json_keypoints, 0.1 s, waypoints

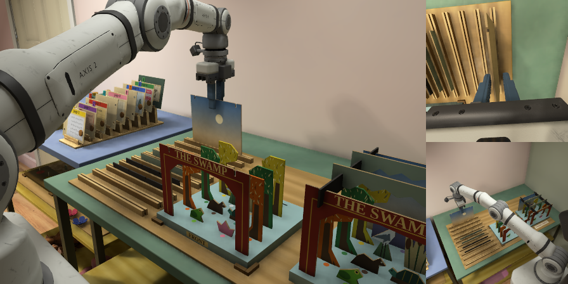R 754 296 156, 0 0 -100, 100 3 0, 21. Base. Camera 21 -421 411, 67 66 -34, 70 -71 -1
{"arm": {"points": [753.8, 295.5, 275.9, 733.6, 295.1, 155.9, 774.8, 296.5, 156.0]}, "base": [0.0, 0.0, 0.000]}

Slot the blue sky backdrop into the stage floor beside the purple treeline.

{"arm": {"points": [753.5, 295.4, 272.0, 733.5, 295.0, 151.9, 774.8, 296.2, 152.2]}}
